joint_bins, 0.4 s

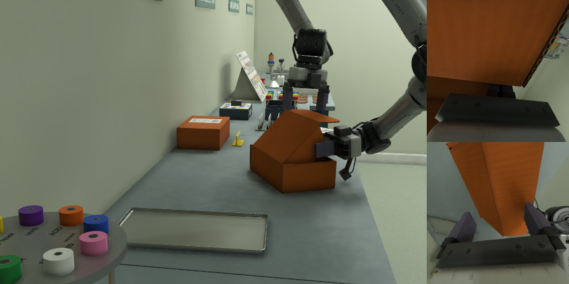R joints -37 7 -66 125 -36 -97 -33, 6 28 210, 8 0 -100, -100 2 -8, 94. L joints -34 24 -68 81 -116 -85 132, 15 128 109, 99 1 -11, -1 100 -5, 2. Torso joints 600. Base. Camera 683 1263 432, -31 -92 -23, -95 32 0

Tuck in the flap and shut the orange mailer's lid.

131 128 133 117 134 138 132 254 128 128 128 128 128 128 128 1 128 128 128 128
